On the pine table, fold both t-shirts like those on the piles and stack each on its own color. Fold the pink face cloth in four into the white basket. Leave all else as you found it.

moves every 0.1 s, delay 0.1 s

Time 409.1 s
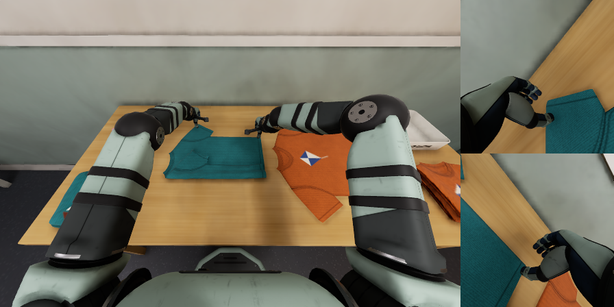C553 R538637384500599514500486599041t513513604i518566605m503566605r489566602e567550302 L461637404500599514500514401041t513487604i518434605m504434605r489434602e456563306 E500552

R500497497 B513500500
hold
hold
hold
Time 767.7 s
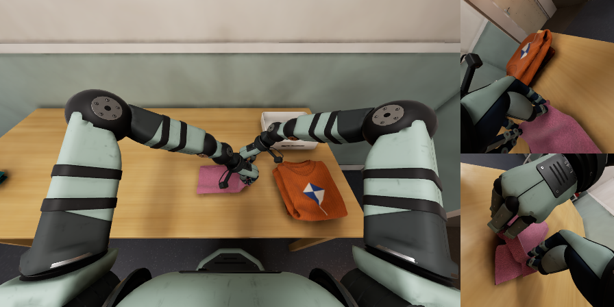C553 R522645343501600499400501496000t511530604i519542606m502542605r489538602e578552301 L521644322500600500400500497000t511470604i516458605m504457606r489459603e448548303 E500552

R507506500 L507506499499499500500
R508507500 L508508500
R507508501 L508508500
R506508500500500501500 L507508500
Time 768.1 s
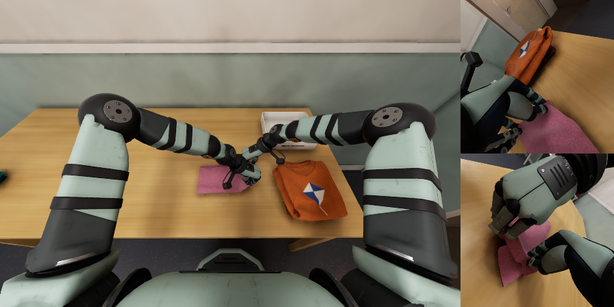C553 R525648344501600499400501496000t511530604i519542606m502542605r489538602e579554301 L525647322500600499400500496000t511470604i516458605m504457606r489460603e451551304 E500552

R506508500 L507509499
R505508499 L506510499
R504509499501500500500 L506509500
R503509499 L505509499
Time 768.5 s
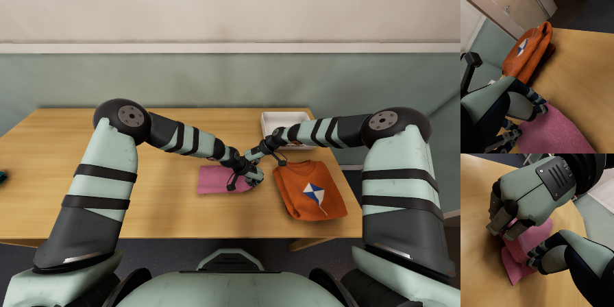C553 R527652344500600500400500496000t511530604i518542606m502542605r489538602e580556302 L527651323500600499400500496000t511470604i516458605m504457606r489460603e454555305 E500552

R502509499 L504508500
R501507499 L502507499
R500504499 L501504499
L500501499
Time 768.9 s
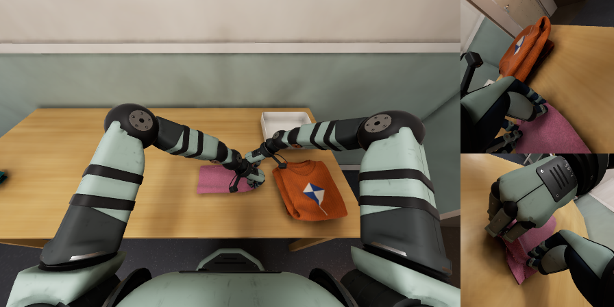C553 R528655344500600500400500496000t511530604i518542606m502542605r489538602e580558302 L528654323500600499400500496000t511470604i516458605m504457606r489460603e456557306 E500552

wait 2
Rt503520492i498488495m502496497r500502501 L500500499
Rt502507497i499501499m501506499r499511502
Rt501491500i500515501m501514500r499521501
Rt501485500i499521500m500517500r500524501
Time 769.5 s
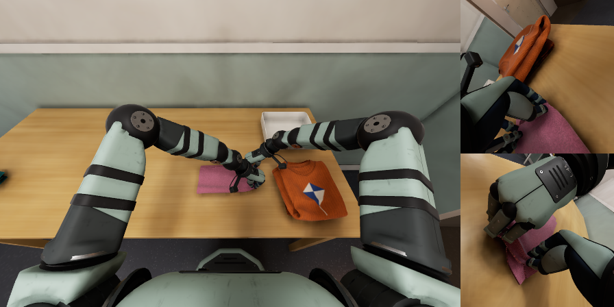C553 R528655344500600500400500496002t511530604i518543606m503545605r488544603e580558302 L529654323500600499400500496000t511470604i516458605m504457606r489461603e456557306 E500552

Rt501483500i499522498m500516500r501516499
Rt500490500i499516497m500510500
Ri500505499
Ri500499500
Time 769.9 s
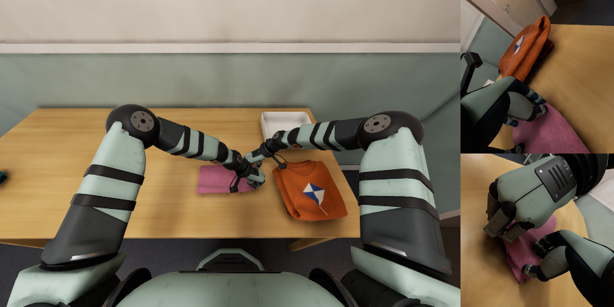C553 R528655344500600500400500496037t512515604i517566604m503563605r489564603e580558302 L529654323500600499400500496000t511470604i516458605m504457606r489461603e456557306 E500552

Ri500497501
hold
hold
hold
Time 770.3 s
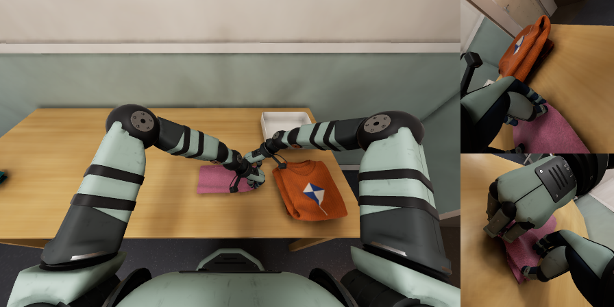C553 R528655344500600500400500496036t512514604i518563605m503563605r489564602e580558302 L529654323500600499400500496000t511470604i516458605m504457606r489461603e456557306 E500552

hold
R499498499
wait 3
R500499499500501499500
hold
hold
